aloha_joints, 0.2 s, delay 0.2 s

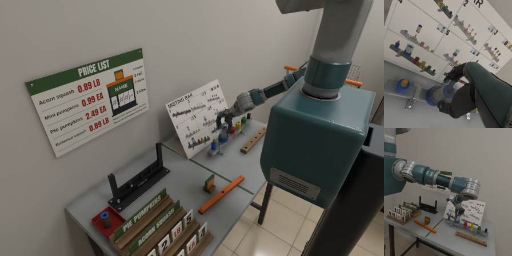R joints 52 80 -87 106 30 -41 75, 470 -393 124, -1 0 -100, 96 -28 -1, 41, tips 16 19 124, 24 74 125, 6 75 126, -10 42 56, -22 42 51. Torso joints 887. Base. Camera -9 523 833, 49 -66 -57, -80 -60 0
[0.906, 1.402, -1.514, 1.858, 0.524, -0.711, 1.312, 0.42, 0.016, 0.019, 0.124, 0.024, 0.074, 0.125, 0.006, 0.075, 0.126, -0.010, 0.042, 0.056, -0.022, 0.042, 0.051, 0.887, 0.000, 0.000, 0.000]

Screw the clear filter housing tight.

[0.910, 1.189, -1.432, 1.830, 0.566, -1.427, 2.023, 0.27, 0.017, 0.042, 0.118, 0.022, 0.062, 0.123, 0.006, 0.061, 0.122, -0.010, 0.042, 0.056, -0.021, 0.042, 0.051, 0.886, 0.000, 0.000, 0.000]
